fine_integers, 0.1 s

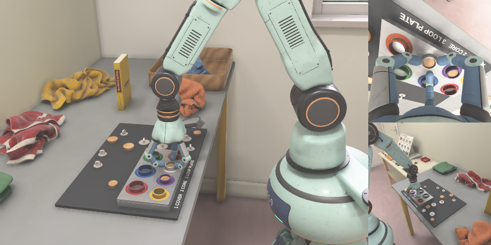R 347 -98 42, 0 0 -100, 41 91 0, 33, tips 0 -25 132, 21 12 132, -21 12 132. Base. Camera 484 840 633, -17 -88 -44, -98 20 -3
34653,-9806,4227,6523,30674,-44,3283,0,-2498,13205,2087,1177,13210,-2097,1227,13226,0,0,0

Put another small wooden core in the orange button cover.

34260,-10419,5062,6525,30671,-43,3300,0,-2492,13205,2111,1179,13203,-2111,1247,13220,-12,12,0
